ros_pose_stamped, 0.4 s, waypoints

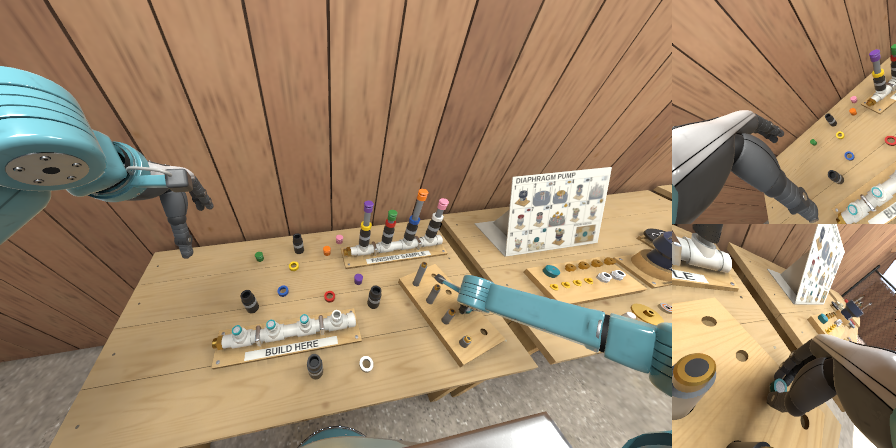R 378 -470 44, 0 0 -100, 33 -94 0, 19, tips 15 28 124, 21 61 125, 4 62 126. L 441 172 439, 0 0 -100, -100 0 0, 96, tips 15 12 123, 21 -106 124, 4 -106 125. Base. Camera 122 -14 702, 72 -13 -68, -17 -98 0
right_pose: {position: {x: 0.3783, y: -0.4699, z: 0.0438}, orientation: {x: 0.985, y: 0.170, z: -0.001, w: 0.002}}
right_gripper: {position: 0.0190}
right_thumb: {thumb_x: 0.0151, thumb_y: 0.0279, thumb_z: 0.1244}
right_index: {index_x: 0.0212, index_y: 0.0613, index_z: 0.1255}
right_middle: {middle_x: 0.0044, middle_y: 0.0625, middle_z: 0.1255}
left_pose: {position: {x: 0.4405, y: 0.1723, z: 0.4394}, orientation: {x: 0.707, y: -0.707, z: 0.000, w: 0.000}}
left_gripper: {position: 0.0960}
left_thumb: {thumb_x: 0.0152, thumb_y: 0.0120, thumb_z: 0.1231}
left_index: {index_x: 0.0212, index_y: -0.1057, index_z: 0.1242}
left_middle: {middle_x: 0.0041, middle_y: -0.1062, middle_z: 0.1253}
base: {forward: 0.0000, left: 0.0000, turn_left: 0.000}

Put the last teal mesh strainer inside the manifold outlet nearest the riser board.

right_pose: {position: {x: 0.3783, y: -0.4698, z: 0.0481}, orientation: {x: 0.985, y: 0.174, z: 0.001, w: -0.002}}
right_gripper: {position: 0.0028}
right_thumb: {thumb_x: 0.0160, thumb_y: 0.0367, thumb_z: 0.1226}
right_index: {index_x: 0.0206, index_y: 0.0560, index_z: 0.1237}
right_middle: {middle_x: 0.0044, middle_y: 0.0607, middle_z: 0.1242}
base: {forward: -0.0005, left: 0.0001, turn_left: 0.000}
